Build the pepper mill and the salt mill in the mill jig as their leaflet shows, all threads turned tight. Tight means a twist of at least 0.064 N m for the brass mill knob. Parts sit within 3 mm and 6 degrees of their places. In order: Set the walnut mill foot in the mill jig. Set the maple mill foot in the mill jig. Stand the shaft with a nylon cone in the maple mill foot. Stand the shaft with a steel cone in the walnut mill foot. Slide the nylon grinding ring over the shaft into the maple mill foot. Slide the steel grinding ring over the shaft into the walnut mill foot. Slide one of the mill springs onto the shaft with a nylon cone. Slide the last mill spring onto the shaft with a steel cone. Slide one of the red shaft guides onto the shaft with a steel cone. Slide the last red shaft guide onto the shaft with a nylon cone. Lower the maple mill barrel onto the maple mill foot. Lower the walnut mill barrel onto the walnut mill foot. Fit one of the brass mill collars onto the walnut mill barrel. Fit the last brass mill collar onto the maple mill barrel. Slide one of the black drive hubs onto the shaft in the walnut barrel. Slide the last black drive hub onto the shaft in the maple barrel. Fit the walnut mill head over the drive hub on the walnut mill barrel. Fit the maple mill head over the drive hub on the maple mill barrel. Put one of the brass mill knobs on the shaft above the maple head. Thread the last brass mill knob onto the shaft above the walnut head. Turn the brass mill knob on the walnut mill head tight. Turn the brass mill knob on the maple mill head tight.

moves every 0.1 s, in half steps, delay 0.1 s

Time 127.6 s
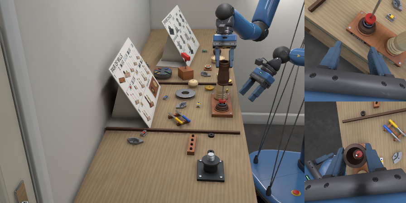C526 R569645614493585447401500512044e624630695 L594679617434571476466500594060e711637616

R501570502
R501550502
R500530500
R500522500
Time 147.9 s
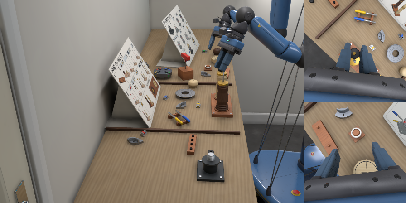C526 R584674760461580454424500565073e657642725 L563644612456586476453500588023e655638623

R523522627507522493500
R526522628509520492500
R526522623509520492500
R523520608507518493500
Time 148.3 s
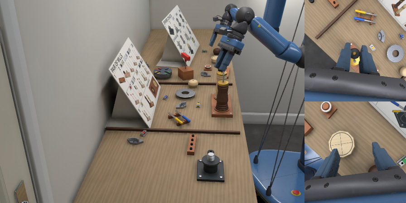C526 R589679788459584465436500576073e650641736 L563644612456586476453500588023e655638623

R520516584506514494500
R511510547
R503504517
L499500498
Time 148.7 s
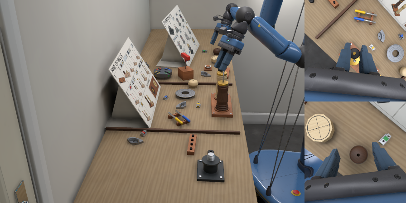C526 R593682802459586470442500581073e647639746 L563644612456586476453501588023e655638623

hold
hold
hold
L516502514
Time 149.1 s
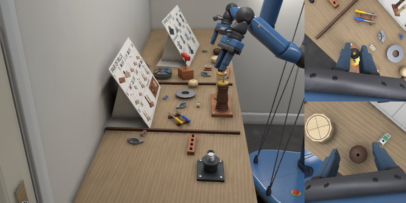C526 R593682802459586471442500581073e647639746 L563644612456586476453500588023e655638623

L528506525
L522510519
L509514506
L501522502502500499500
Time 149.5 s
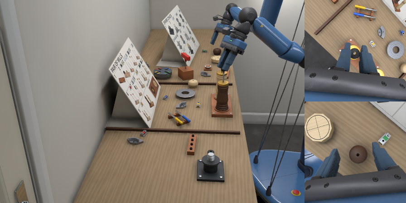C526 R593682802459586471442500581073e647639746 L567645616456586476453501588023e659639624

L499530498
L499546498
L500556500
L501542502
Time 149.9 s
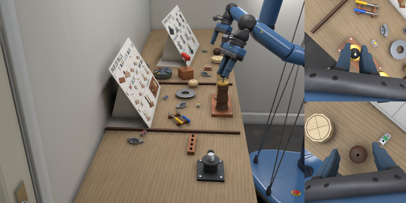C526 R593682802459586471442500581073e647639746 L567654616456587477453500588023e662640624

L501522502
L500508500
hold
hold
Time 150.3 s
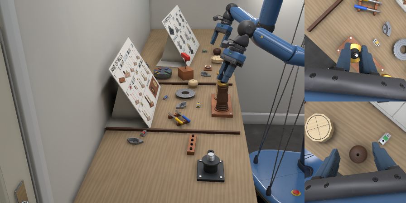C526 R593682802459586471442500581073e647639746 L567659616456587477453500588023e665640623

L502498499500500500515
hold
L500500500
hold
hold
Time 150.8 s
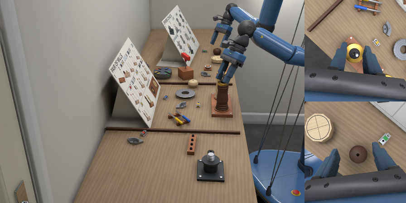C526 R593682802459586471442500581073e647639746 L567659616456587477453500588038e665640623

hold
L500496500
L500480500
L499464498
L484462489499498503500
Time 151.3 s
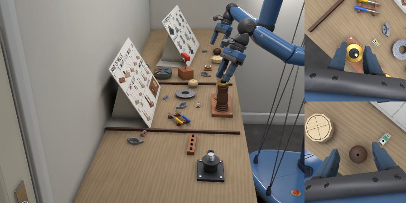C526 R593682802459586471442500581073e647639746 L567656616456587477453500588038e665640623

L466472476499494503500
L449494452498490504500
L438516428498488504510
L452530405496490505500
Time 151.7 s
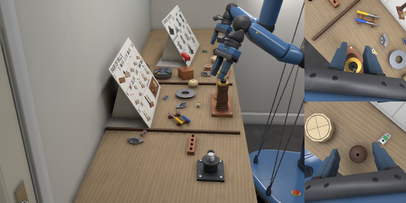C526 R593682803459586471442500581073e647639746 L558652608455585473449500586038e657638623

L470536392495492508500
L481542387495492508500
L485546389494494509500
L482550393492494510500
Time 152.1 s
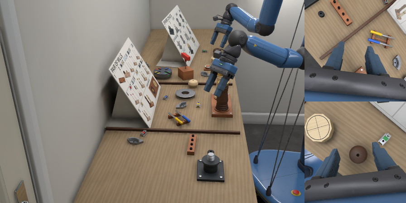C526 R593682802459586471442500581073e647639746 L551660585454583468443500582048e653637617

L480552392492492510500
L480552392493492511500
L481552391493494511500
L482552393492494510500
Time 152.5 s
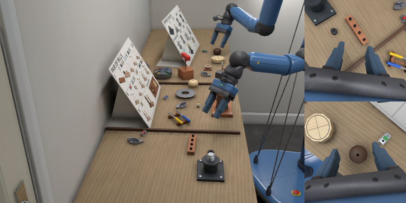C526 R593682802459586471442500581073e647639746 L547672561449577461439500579048e652636612

L483550395492494510500
L487544409494494509500
L490534428494496506500
L494520461495498503500
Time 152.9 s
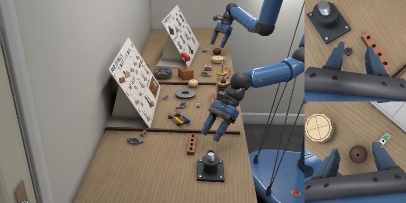C526 R593682802459586471442500581073e647639746 L544682540447572456436499577048e646632604

hold
hold
L501498502
L500502500500500500488
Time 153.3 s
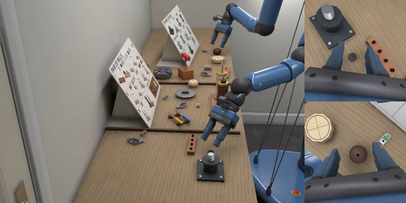C526 R593682802459586471442500581073e647639746 L543684537446571454435500576048e644631601

L500522500
L503542501
L504546502
L501536502
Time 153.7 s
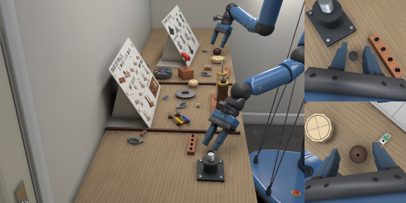C526 R593682802459586471442500581073e647639746 L543690537446571454435500576036e644631601

L500520500
hold
hold
L501500502500500500477
hold
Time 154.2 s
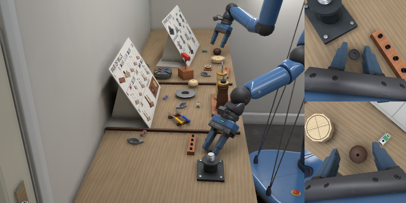C526 R593682802459586471442500581073e647639746 L543694537446571454435500576036e642630601

L500500500
hold
hold
hold
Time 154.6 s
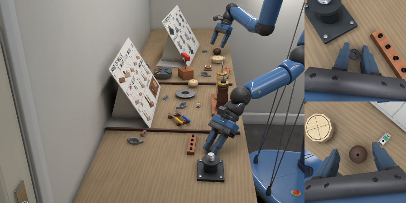C526 R593682802459586471442500581073e647639746 L543694537446571454435500576023e642630601

hold
hold
L502474503
L504446514500502500500
L512434545500506500500
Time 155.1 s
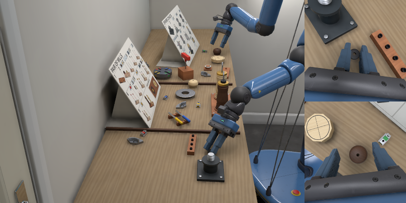C526 R593682802459586471442500581073e647639746 L543692537446571454435500576023e643631601

L521434574500510500500
L525438593500514500500
L528440601500516500500
L528440605500516500500
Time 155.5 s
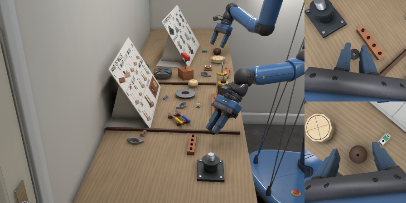C526 R593682802459586471442500581073e647639746 L547677551443571458441500581023e653636609

L526440604501516502500
L524438603500516500500
L523438604500518500500
L520438608500520500500
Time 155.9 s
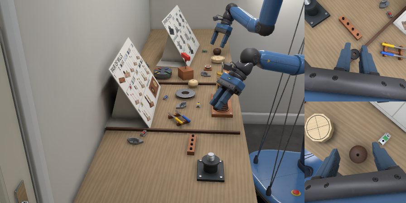C526 R593682802459586471442500581073e647639746 L553664574438571465451500587023e664640617

L515442611502522499500
L509448612502522499500
L504452616500522500500
L505460620500524500500
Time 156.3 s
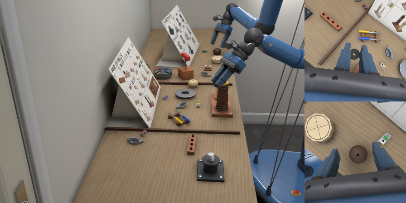C526 R593682802459586471442500581073e647639746 L557651598434571475465500594023e669641621

L509470624500524500500
L523480623500526500500
L536486617502526499500
L537492600503522501500
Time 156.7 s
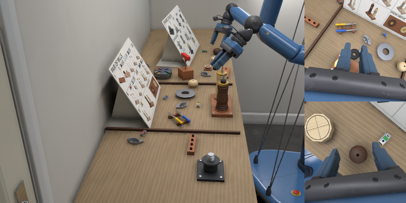C526 R593682802459587471442500581073e647639746 L560644625430571487482501598023e670641623

L530496578501518502500
L516498544
L504500514
hold
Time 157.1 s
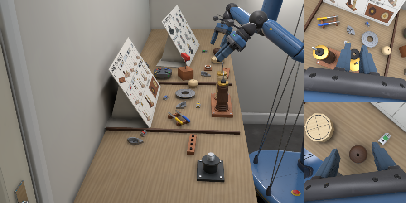C526 R593682802459586471442500581073e647639746 L566643641429570496494500600023e674641624

hold
hold
hold
L515502509
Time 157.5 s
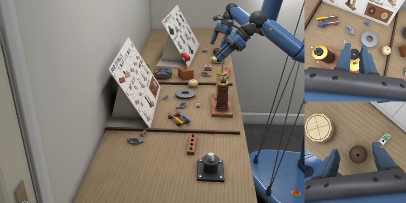C526 R593682802459586471442500581073e647639746 L566643641429570496495500600023e674641624

R500504500500500500488 L528506518
R499522503 L520510513
R499542506 L508514505
R498546504 L501524502
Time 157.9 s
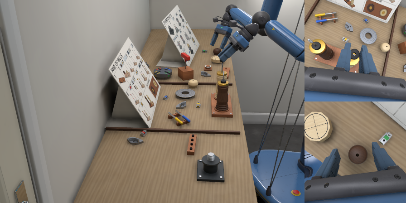C526 R593685803459586471442500581064e647639746 L570645644429570496494500600023e678642623

R498540501 L500534500
R500522500 L500546500
R500506500502500499477 L502552499
L502540499
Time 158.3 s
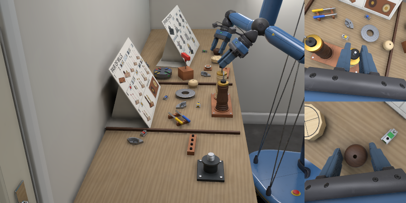C526 R592692803459586471442500581054e647639747 L570653644429570496494500600023e681642622

L500522500
L500508500
hold
hold
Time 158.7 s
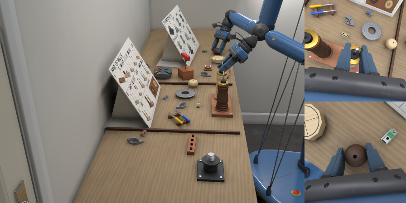C526 R592692803459587471442500581048e647639746 L570658644429570496495500600023e683642621

R500474496 L500500500502500499516
R499450484
R491446449500496500500
R483452414498490501500
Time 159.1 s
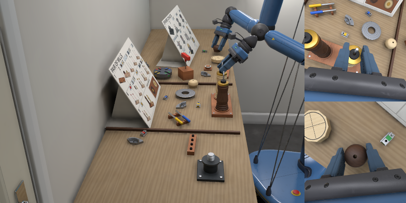C526 R592685801460587472442499581048e647639745 L570658644429571496495500600035e683642621

R480456392498488501500
R477460385498488501500
R478462382498488501500
R478462382497486499500 L504498500
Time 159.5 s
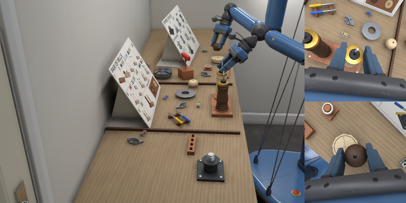C526 R587676777462587468435499576048e652641732 L570658644429571496495499600039e683642621

R478462382497484499500 L519488500
R478462382498486501500 L538480497
R479460381498486501500 L556488484500494500500
R481460380498486501500 L565508464500488500500
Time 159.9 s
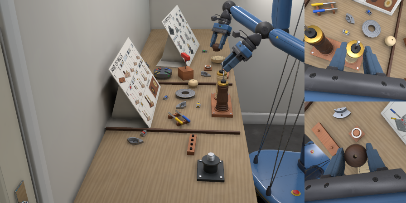C526 R583668751466587464427500569048e659642723 L576655643429571496494499600039e686642620

R481460380498486501500 L566538440500478500500
R483462379498486501500 L564562422500470500500
R484464380498488501500 L558576416498468501500
R485464379498488501500 L555580418497466499500
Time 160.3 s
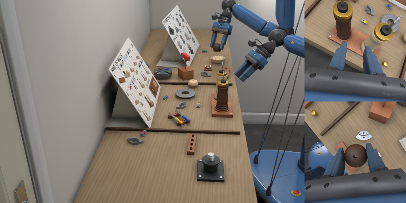C526 R579659724470587461421500561048e665641722 L590665629431571484476499597039e703639615

R485464379498488501500 L545570429499470498500
R485464379497488499500 L534554445500478500500
R485462379497488499500 L520530471500488500500
R485462379498488501500 L508510490
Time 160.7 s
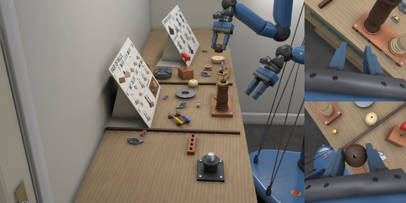C526 R577651698473587459416500554048e662641727 L599679615436571470458500591039e714635614

R485462379498490501500
R487464378497490499500
R488468375497490499500 L498498501
R488472375500490500500
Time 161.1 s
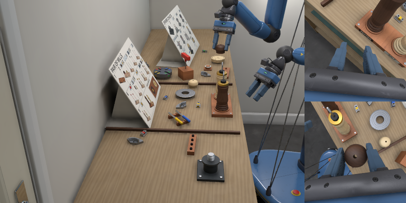C526 R574644672477587456412500547048e648641724 L600679615436571470457500590039e715635614

R487476374500490500500
R487482374498488501500
R487492374498488501500
R487500378498490501500
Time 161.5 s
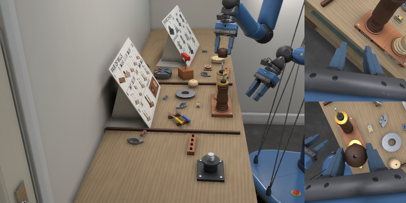C526 R572639645480587455408500539048e635638711 L599679615436571470457500590039e715635614

R488508394498492501500
R490512417500492500500
R495508451
R497502483
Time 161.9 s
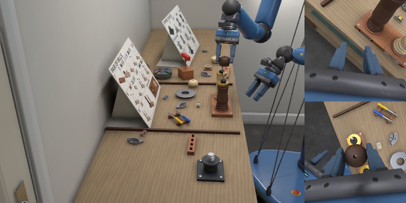C526 R570641624483587454406500534048e628633700 L599679615436571470457500590039e715635614

hold
hold
hold
hold
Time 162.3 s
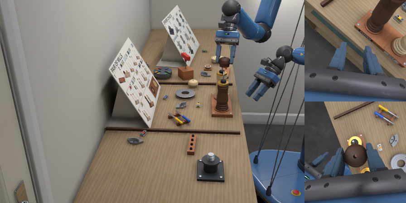C526 R570641623483587453406500534048e628633699 L599679615436571470457500590039e715635614

hold
R500500500 L501500497
hold
L500500500
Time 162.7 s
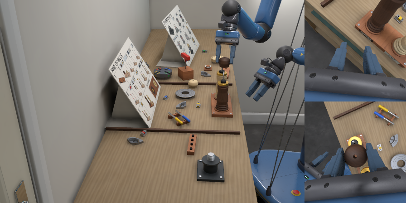C526 R570642623483587453406500534048e628633699 L599679615436571470457500590039e715635614

hold
hold
R495500477
R490502454
R489508457
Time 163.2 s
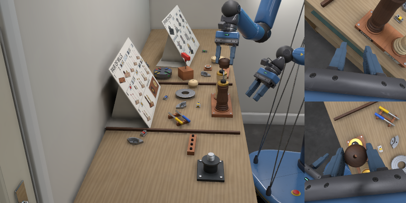C526 R569642620483587453406500534048e627632697 L599679615436571470457500590039e715635614

R494514471
R497520488
R499526498
R501536502
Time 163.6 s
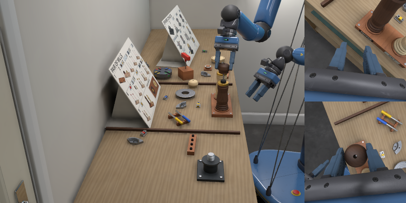C526 R568646614483587454406500534048e626630694 L599679615436571470457500590039e715635614

R501544502
R500538500
R500526500
R500516500
